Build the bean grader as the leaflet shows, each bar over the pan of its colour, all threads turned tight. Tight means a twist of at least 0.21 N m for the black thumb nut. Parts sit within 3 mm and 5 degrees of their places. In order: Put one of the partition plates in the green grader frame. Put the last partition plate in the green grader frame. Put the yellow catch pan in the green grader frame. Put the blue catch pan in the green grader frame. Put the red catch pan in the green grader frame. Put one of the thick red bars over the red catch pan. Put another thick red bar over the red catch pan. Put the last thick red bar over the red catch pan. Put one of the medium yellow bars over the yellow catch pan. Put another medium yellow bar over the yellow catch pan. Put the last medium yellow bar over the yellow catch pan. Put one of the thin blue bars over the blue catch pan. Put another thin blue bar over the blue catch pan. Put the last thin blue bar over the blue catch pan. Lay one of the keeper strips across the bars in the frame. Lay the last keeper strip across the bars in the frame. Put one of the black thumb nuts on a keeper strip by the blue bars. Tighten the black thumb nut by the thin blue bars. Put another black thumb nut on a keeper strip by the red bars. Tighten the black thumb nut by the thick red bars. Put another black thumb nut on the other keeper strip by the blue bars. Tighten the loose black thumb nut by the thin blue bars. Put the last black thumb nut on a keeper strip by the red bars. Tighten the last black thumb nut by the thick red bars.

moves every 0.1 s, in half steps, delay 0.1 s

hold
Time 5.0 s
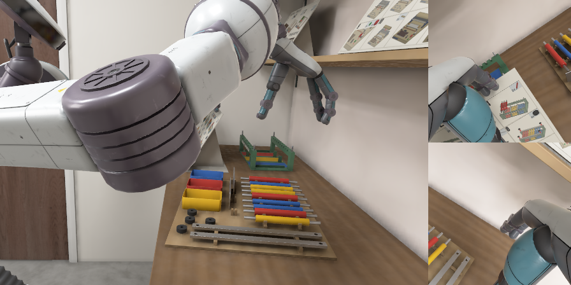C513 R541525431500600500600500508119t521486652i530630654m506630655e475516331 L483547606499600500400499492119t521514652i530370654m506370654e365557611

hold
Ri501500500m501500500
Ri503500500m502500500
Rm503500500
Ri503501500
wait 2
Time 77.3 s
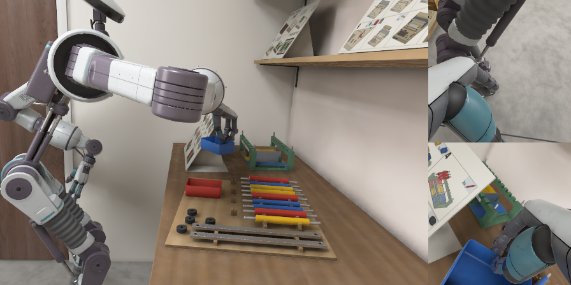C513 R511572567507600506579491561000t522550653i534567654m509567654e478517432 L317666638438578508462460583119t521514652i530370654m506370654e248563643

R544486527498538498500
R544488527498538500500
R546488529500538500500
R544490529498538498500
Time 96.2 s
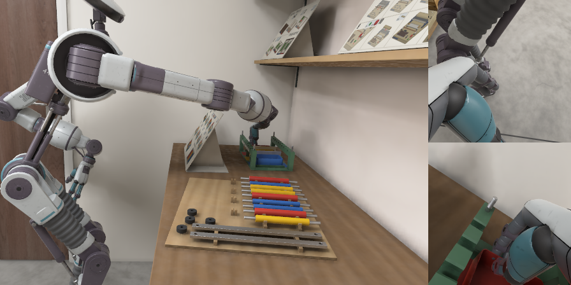C513 R558605684498600508492492599000t520548652i532565654m509566654e500528566 L317666638438578508462461583119t521514652i530370654m506370654e248563643

R500502498500502500500
hold
hold
Rt502521492i499489496m499490495
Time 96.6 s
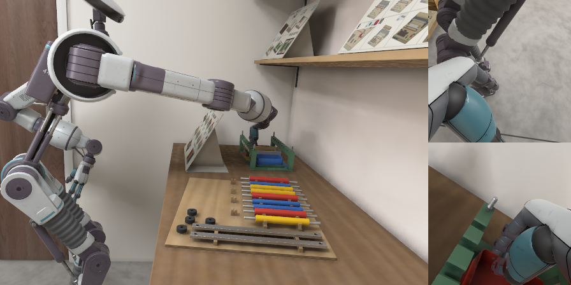C513 R557605684498600509493491599000t520548652i532565654m509566654e501528564 L317666638438578508462461583119t521514652i530370654m506370654e248563643

Rt501507498i500496499m500497499
Rt500499500i499500500m500501500
Ri499501500
R500504500
Rt500500499i500501500m500501500
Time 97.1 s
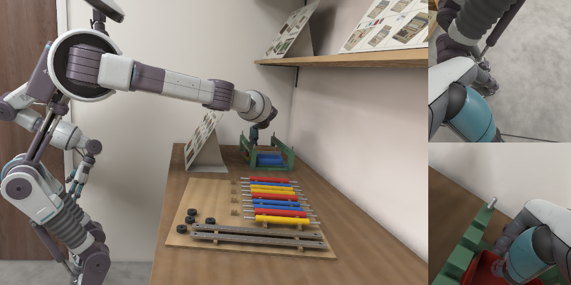C513 R557605684499600509493491599001t520546653i532567655m509567654e501528564 L317666638438578508462461583119t521514652i530370654m506370654e248563643

Rt500498500i500503500m500503500
Rt500493500i500512501m500509500
Rt501492501i501509500
Rt501495501i501506500
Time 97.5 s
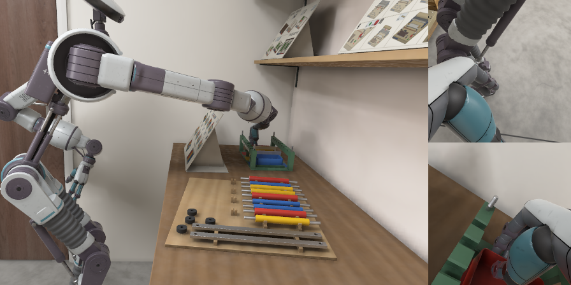C513 R558606684499600509493491599010t520542653i532573655m509573654e501528564 L317666638438578508462461583119t521514652i530370654m506370654e248563643

Rt501500500i502500499m500501500
hold
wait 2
R500474500
R502446496
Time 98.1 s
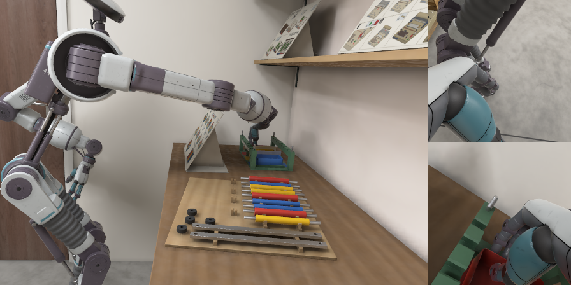C513 R558605684499600509493491599015t521540653i534575654m509575654e501528565 L317666638438578508462461583119t521514652i530370654m506370654e248563643

R507424480
R509428455500502500500e532448436
R520452427e535458412
R524482404502502500500e534478396
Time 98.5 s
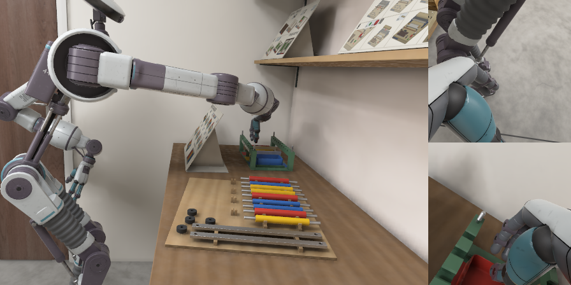C513 R559592680499600509493491599015t521540653i534575654m509575654e506520556 L317666638438578508462461583119t521514652i530370654m506370654e248563643

R525502392502502502500e527494390
R525500390e521494392
R521502390500502502500e516496397
R517506391500504502500e510498395
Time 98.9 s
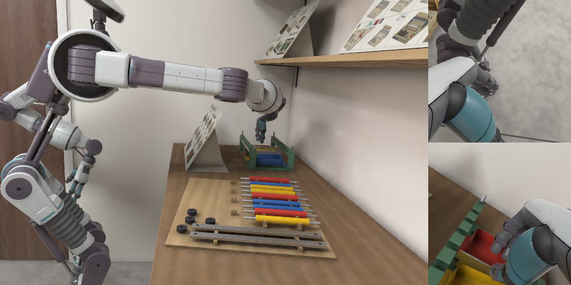C513 R564590659500599510495490599015t521540653i534575654m509575654e512516534 L317666638438578508462461583119t521514652i530370654m506370654e248563643

R517502393e504496400
R515502393500502502500e500498404
R511504391500502502500e496498402
R509502391500504502500e492498402
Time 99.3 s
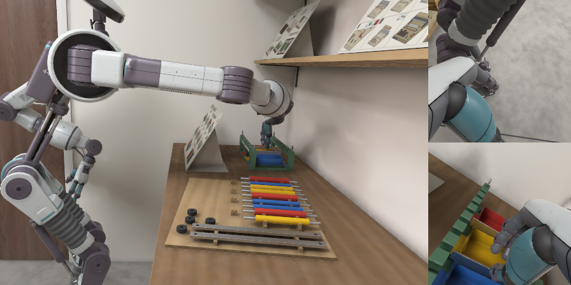C513 R567590634500599510497490599015t521540653i534575654m509575654e513515507 L317666638438578508461461583119t521514652i530370654m506370654e248563643

R507500391e486498403
R503500392500502502500e484498407
R499502390500502502500e478498403
R493502390500502500500e474498403
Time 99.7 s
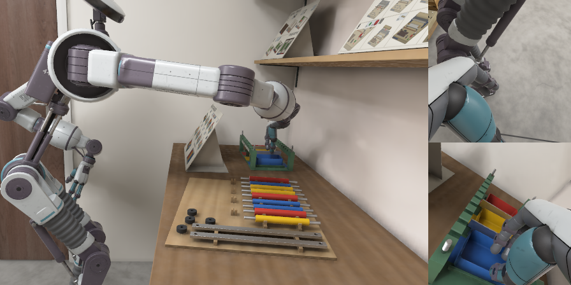C513 R568590614500599511499489599015t521540653i534575654m509575654e510514492 L317666638438578508461461583119t521514652i530370654m506370654e248563643

R489502392500502500500e470498406
R483502393500502502500e466498408
R479502393500502502500e462498408
R476500395502504502500e456496407
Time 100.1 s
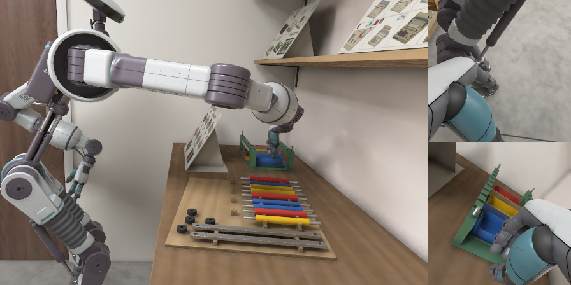C513 R566591591501599511501489599015t521540653i534575654m509575654e504514471 L317666638438578508461461583119t521514652i530370654m506370654e248563643

R474504395e455496413
R473502393500502502500
R472502396500502500500
R474504399
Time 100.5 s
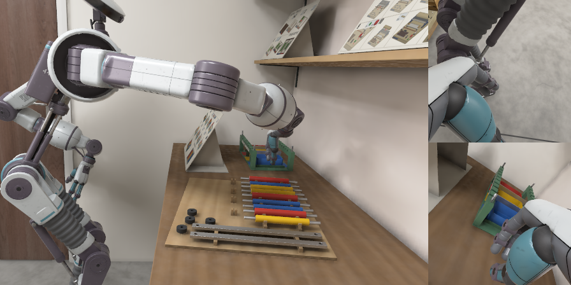C513 R561591569501599512503487599015t521540653i534575654m509575654e494513452 L317666638438578508461461583119t521514652i530370654m506370654e248563643

R479518419500502502500
R486532443
R492526472
hold
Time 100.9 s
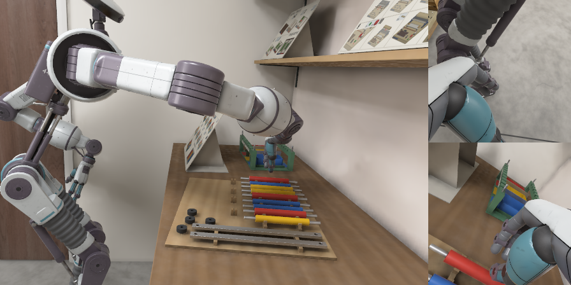C513 R556594551502599513505487599015t521540653i534575654m509575654e485514439 L317666637438578508461461583119t521514652i530370654m506370654e248563643

R500500500
R500500500
R500502500t500498500i500503500m500503500e502492502
R500514500t500494500i500506500m500506500
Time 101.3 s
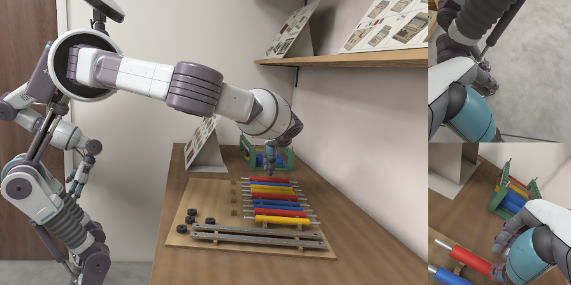C513 R556595550501599513505487599015t521540653i534575654m509575654e484515439 L317666638438578508462461583119t521514652i530370654m506370654e248563643

R502526500m500506500
R500534500
R500530502
R500526500
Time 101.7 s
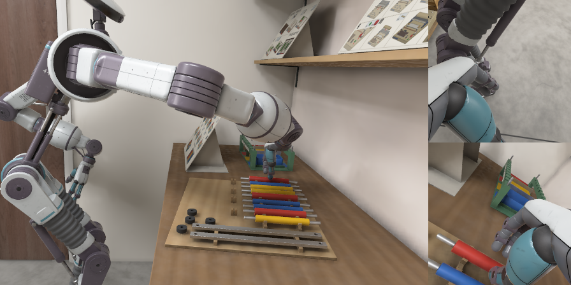C513 R556600550501599513505487599026t521535653i534581654m509581654e485516440 L317666638438578508462461583119t521514652i530370654m506370654e248563643

R500524500
R500514500
hold
hold
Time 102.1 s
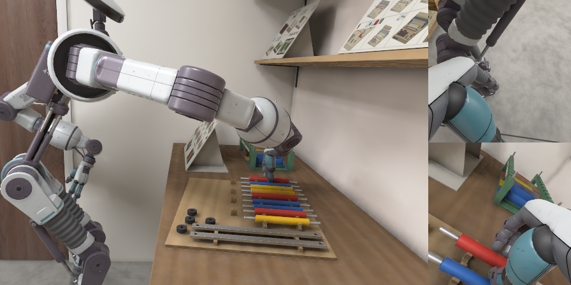C513 R556604550501599513505487599026t521535653i534581654m509582654e486518441 L317666638438578508462461583119t521514652i530370654m506370654e248563643

Rt501501501i500499500m500498500
Rt501504501i500495500m500495500
hold
Rt500505500i500495500m500495500
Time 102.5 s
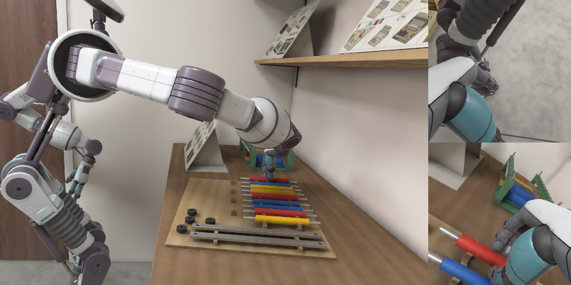C513 R556604550501599513505487599022t521536654i534579655m509579654e485517441 L317666638438578508462461583119t521514652i530370654m506370654e248563643

Rt500504499i500499500m500499500
Rt501511497i499496499m500496498
Rt502519494i498492497m500493496
Rt502520494i498490497m499491496
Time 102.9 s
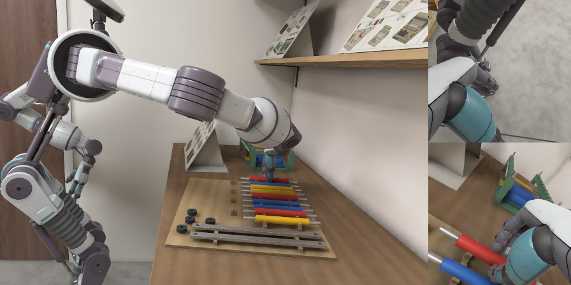C513 R556604550501599513505487599019t521538653i534578655m509578655e486517441 L317666638438578508462461583119t521514652i530370654m506370654e248563643

R500496500t502520494i498489497m499490496
R500478502
R500454506
R501428518e500472496
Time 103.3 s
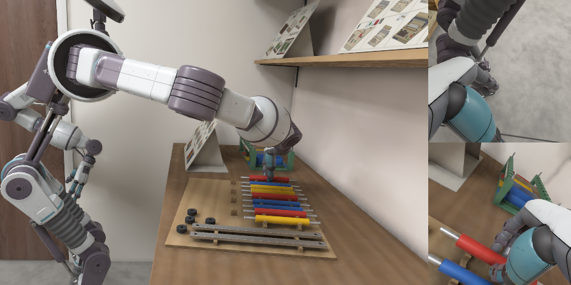C513 R556600551501599513505487599018t521539653i533577655m509577654e485516440 L317666638438578508462460583119t521514652i530370654m506370654e248563643

R502416534e511468509
R504422562500498500500e524472527
R505436584500496500500e537478546
R506456598e546486561
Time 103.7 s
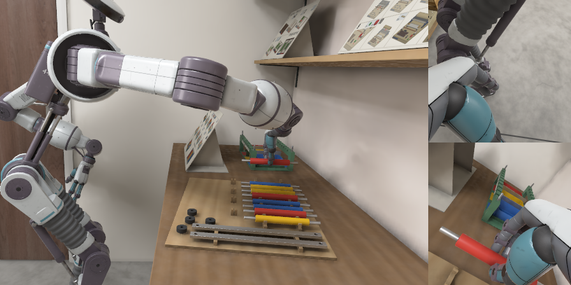C513 R556586560501599513504487599017t521539653i533577655m509577654e487511442 L317666637438578508462460583119t521514652i530370654m506370654e248563644

R508464606500496500500e546488569
R507474608e547490575
R507474610500498500500e545488579
R505478610500498500500e541490580
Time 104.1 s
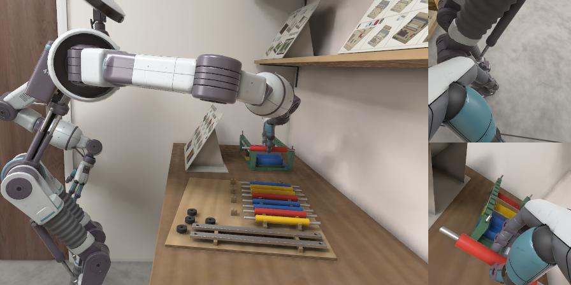C513 R558579582500599513502487599017t521539653i533577655m509577654e497509456 L317666638438578508462460583119t521514652i530370654m506370654e248563643

R507478610502496498500e539490584
R507482608e537492588
R507484610500498498500e534492592
R507484610500498500500e530494596
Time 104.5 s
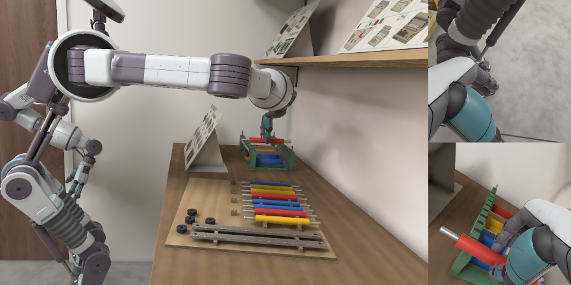C513 R559575605500599513500487599017t521539653i533577655m509577654e506507474 L317666638437578508462460583119t521514652i530370654m506370654e248563644

R507486610e526496597
R505490610502498498500e522500597
R505492610502496498500e518502603
R507494612e513502607
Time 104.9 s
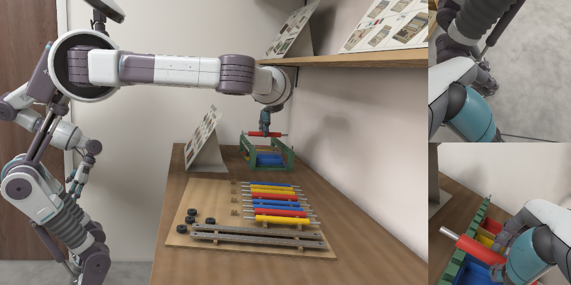C513 R561572631499599513497487599017t521539653i533577655m509577654e512506501 L317666638438578508462460583119t521514652i530370654m506370654e248563644

R507500612500498498500e509508612
R507504612500498498500e503512612
R507506610502498498500e499514616
R507508610502498498500e491516619
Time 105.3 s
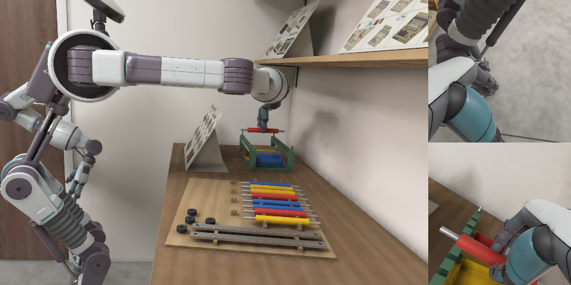C513 R562573654498599513495487599017t521539653i533577655m509577654e513508525 L317666638437578508462460583119t521514652i530370654m506370654e248563644

R507510610500498498500e482520625
R507518610500496498500e472524632
R506524604e464526630
R505544576e466536602
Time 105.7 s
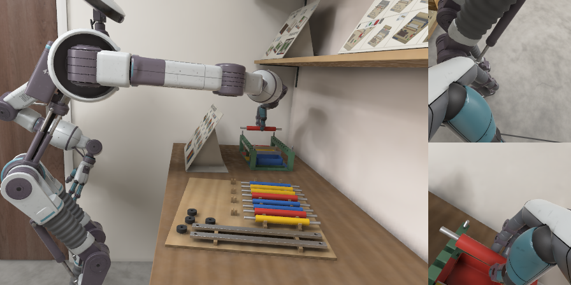C513 R564576674498599513493487599017t521539653i533577655m509577654e510512546 L317666638437578508462460583119t521514652i530370654m506370654e248563644

R505550544e474534564
R503540516502500498500t501520494m500491497
hold
hold
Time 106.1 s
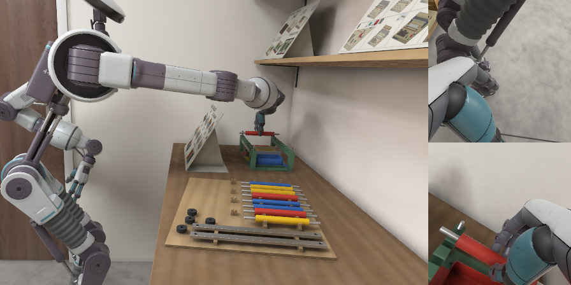C513 R564584683498599513492487599017t521539653i533577655m509577654e504519562 L317666638438578508462461583119t521514652i530370654m506370654e248563644

R502500498500500498500
R500500500
R500502500
R502512500
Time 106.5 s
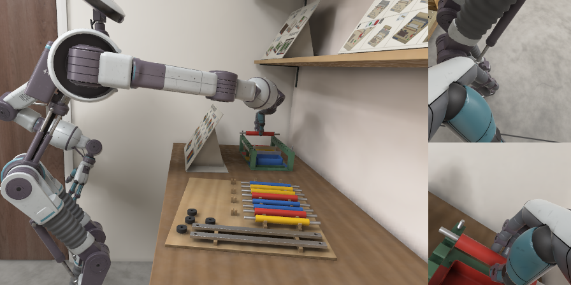C513 R564584683499599513492487599017t521539653i533577655m509577655e504519562 L317666638438578508462461583119t521514652i530370654m506370654e248563643

R502524500498502500500
R500528500
R500520500
R500514500
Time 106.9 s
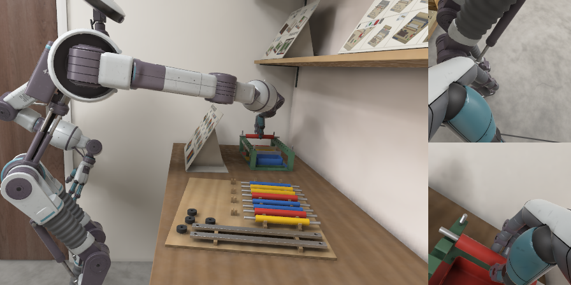C513 R564589682499599512493488599017t521539653i533577655m509577655e503521563 L317666638438578508462461583119t521514652i530370654m506370654e248563643

R500512500
hold
hold
hold
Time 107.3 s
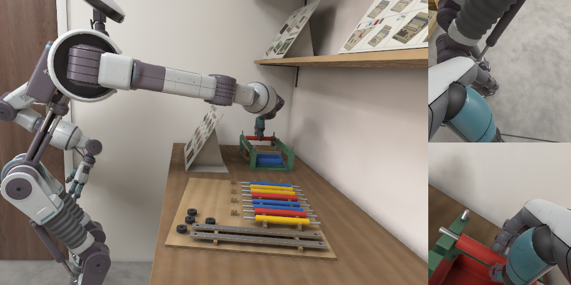C513 R564591682499599512493488599017t521539653i533577655m509577655e503523563 L317666638438578508462461583119t521514652i530370654m506370654e248563643

hold
R500500500t501510497i500495498m499495498
Rt500499500i500499500m500499500
Ri500501500m500501500
hold
R500502500t500500499i500501500m500501500
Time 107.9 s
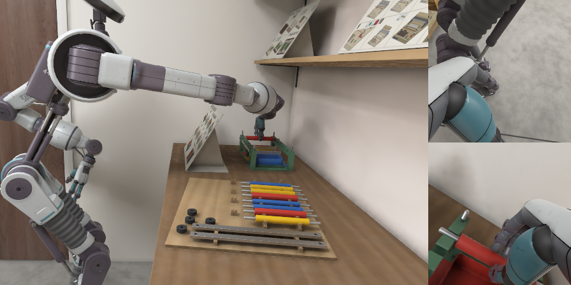C513 R564591683499599512493488599020t521537654i533577655m509578655e503523563 L317666638438578508462461583119t521514652i530370654m506370654e248563643

Rt500499500i500502500m500502500
Rt500495500i500505500m500505500
Rm500505499
Rt501497500m500503500
